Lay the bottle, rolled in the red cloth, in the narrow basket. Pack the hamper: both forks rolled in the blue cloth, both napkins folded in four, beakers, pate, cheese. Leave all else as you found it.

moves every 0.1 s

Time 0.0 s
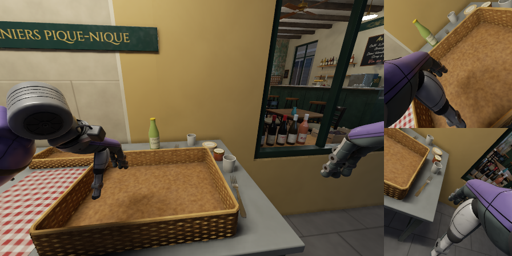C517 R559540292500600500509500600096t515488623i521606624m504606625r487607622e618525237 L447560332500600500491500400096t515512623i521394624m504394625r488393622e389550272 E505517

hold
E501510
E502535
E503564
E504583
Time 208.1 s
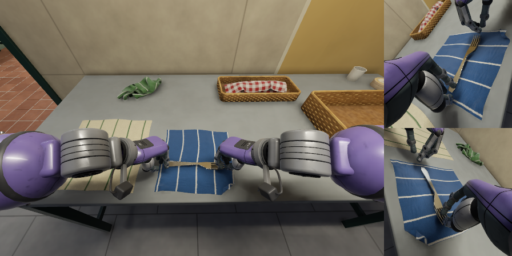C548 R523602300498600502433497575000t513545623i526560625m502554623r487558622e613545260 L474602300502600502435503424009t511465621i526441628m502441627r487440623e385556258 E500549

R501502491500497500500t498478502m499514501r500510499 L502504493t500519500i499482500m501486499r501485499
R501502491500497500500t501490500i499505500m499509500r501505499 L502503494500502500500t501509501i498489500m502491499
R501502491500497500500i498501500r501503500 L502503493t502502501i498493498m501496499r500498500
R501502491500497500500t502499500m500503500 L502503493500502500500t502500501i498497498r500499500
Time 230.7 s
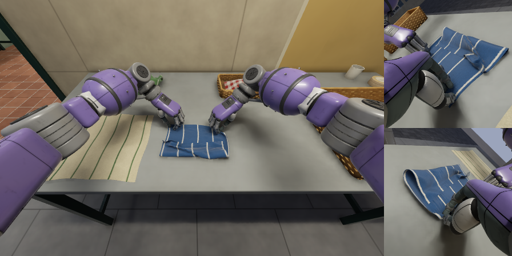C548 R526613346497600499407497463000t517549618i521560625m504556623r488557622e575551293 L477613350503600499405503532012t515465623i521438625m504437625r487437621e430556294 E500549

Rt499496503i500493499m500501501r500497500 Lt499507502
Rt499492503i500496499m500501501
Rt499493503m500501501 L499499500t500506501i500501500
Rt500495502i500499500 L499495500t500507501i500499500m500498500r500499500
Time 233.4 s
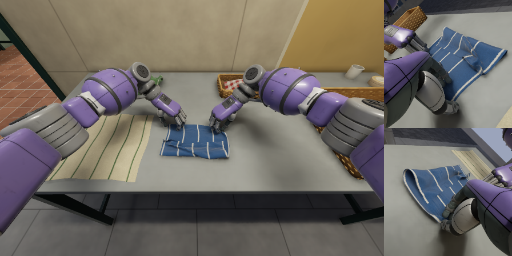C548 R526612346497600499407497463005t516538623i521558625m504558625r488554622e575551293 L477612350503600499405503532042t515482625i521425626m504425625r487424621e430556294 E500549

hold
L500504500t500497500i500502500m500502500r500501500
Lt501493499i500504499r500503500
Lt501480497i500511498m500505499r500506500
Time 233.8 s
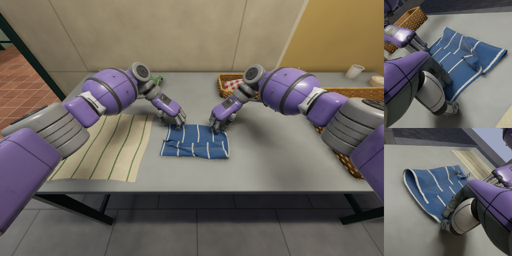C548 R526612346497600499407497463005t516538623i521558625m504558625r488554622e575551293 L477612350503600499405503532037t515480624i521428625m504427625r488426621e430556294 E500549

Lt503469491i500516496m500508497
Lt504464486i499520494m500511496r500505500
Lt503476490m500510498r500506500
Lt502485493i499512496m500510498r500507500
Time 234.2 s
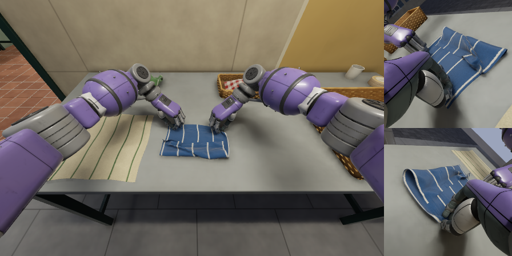C548 R526612346497600499407497463005t516538623i521558625m504558625r488554622e575551293 L477613350503600499405504532000t517449615i520442622m504439622r487434621e430556294 E500549

Lt498521509i501494503m500496503r500502500
L500499500t498515508m500495503r500504500
Lt498519507i501494503m500496503r500499500
Lt499510503i501495503
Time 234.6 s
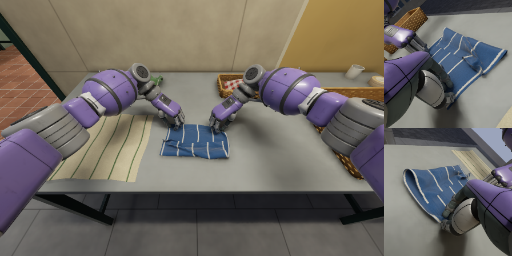C548 R526612346497600499407497463005t516538623i521558625m504558625r488554622e575551293 L477613350504600499405504532012t515464623i521436625m504436625r487436621e430556294 E500549

Lt500510502i500499501r500499500
Lt500509502
Lt500509502
R500501500500500499500t499497501r500501500 Lt499509502
R500499500500500498500r500505500 Lt499509501
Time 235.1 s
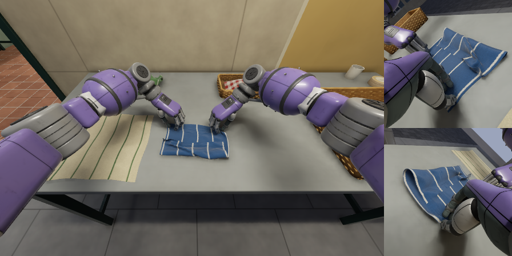C548 R526612346497600499407497463006t516538623i521559625m504559625r488554622e575551293 L477612350504600499405504532016t515468624i521436626m504436625r488436621e430556294 E500549

R500498500t500501500i500499500m500499500r500501500 Lt499509501
R500498500t501509498i500496499m500497499r500499500
R500498501t502514495i500493497m500496498
Rt500496501i500501501m500501500r500504500
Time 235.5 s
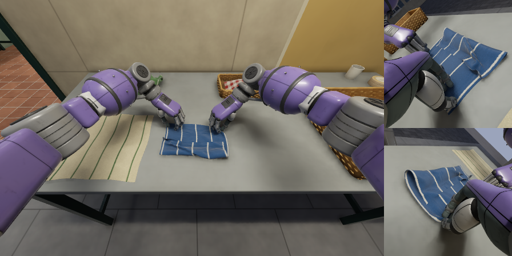C548 R526612345499600499407499463000t516542623i521556624m504557624r488555622e575550293 L477612350504600499405504532021t515472624i521436626m504436625r488436621e430556294 E500549

Rt499495502i500504501m500498501r500495500
Rt499493502 Lt500504501
Rm500496501 Lt500504502
Rm500495500r500495499
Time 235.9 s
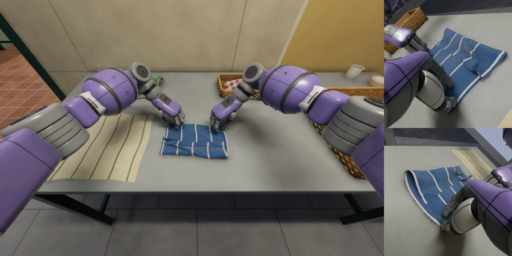C548 R526611346499600499407499463006t515537624i521560625m504555625r487551622e575550293 L477612350503600499405504532021t515472624i521436626m504436625r488436621e430556294 E500549

Rm500495500 Lt500503501
Rm500495500
Rt500503500i500499500m500500499r500503500
Rt501510498i500495499m500499499
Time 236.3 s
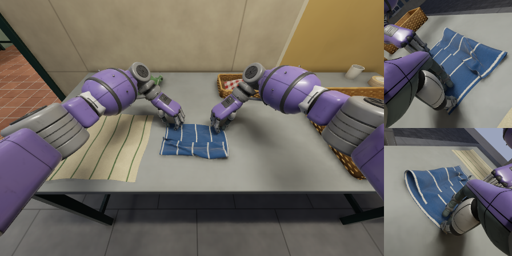C548 R526611346499600499407499463004t515536624i521560625m504549625r487548621e575550293 L477612350503600499405503532020t515471625i521436626m504436625r488436621e430556294 E500549

Rt500503500i500497500m500498500r500499500 Lt500503501
Rt500503501i500497501
Rt500502501i500497501
Rt500505500i500495500
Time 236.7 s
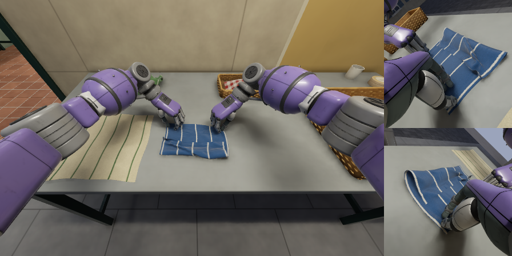C548 R526611346499600499407499463000t515540625i521556626m504548626r487547621e575550293 L477612350503600499405503532020t515471625i521436626m504436625r488436621e430556294 E500549

Rt500506499i500493499 Lt500502500
Rt500506499i500494499
Ri500494498
Rt500506498i500496499m500497499
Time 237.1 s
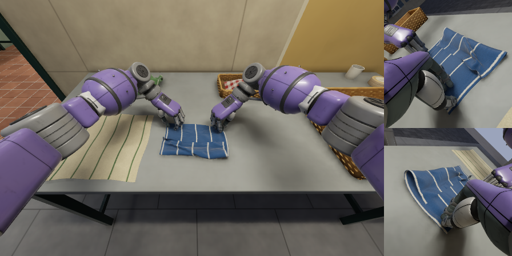C548 R526611346499600499407499463000t515542625i522552626m504548626r487547621e575550293 L477612350503600499405503532019t515471625i521436626m504436625r488436621e430556294 E500549

Rt501513495i499493497m500495498
Rt502519492i499489495m501493496 Lt501502500
Rt502519492
Rt502518493
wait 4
L499499500
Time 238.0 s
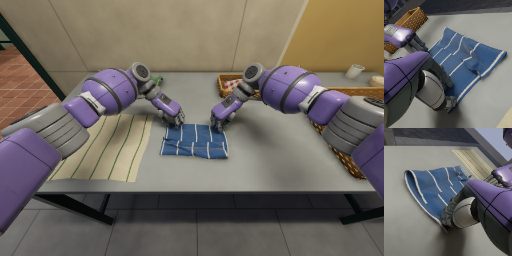C548 R526611346499600499407499463000t515545624i523552626m505547625r487547621e575550293 L477612350503600499405503532019t515471624i521436626m504436625r488436621e430556294 E500549

L499495500t501501500
L500492500e495494501
L500491500500499500500t499502500i500497499m500497500r500497500
L500494500500493500500t499507500i500492499m500491500r500491500
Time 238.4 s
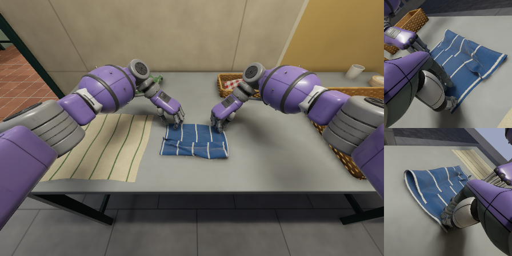C548 R526611346499600499407499463000t515545624i523552626m505547625r487547621e575550293 L477609350503600499405503532021t516472624i521435626m504436625r488435622e428554294 E500549

L499497500500486500500t499510500i500489500m500489500r500489500
L499500499500482500500
L499500498500482500500t500504500
L499499498499482499500i500499500
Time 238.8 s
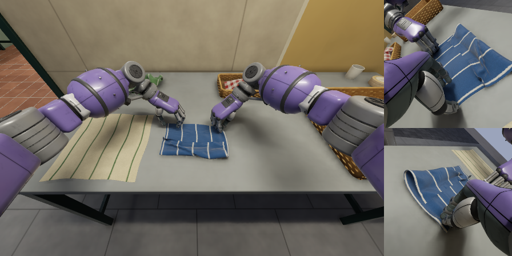C548 R526611346499600499407499463000t515545624i523552626m505547625r487547621e575550293 L476609349503600500400503508041t515481624i521425625m504425625r487425622e419556290 E500549

L499499499499482499500
L499499499500482500500
L500499499500482500500e482498490
L499500499500482500500
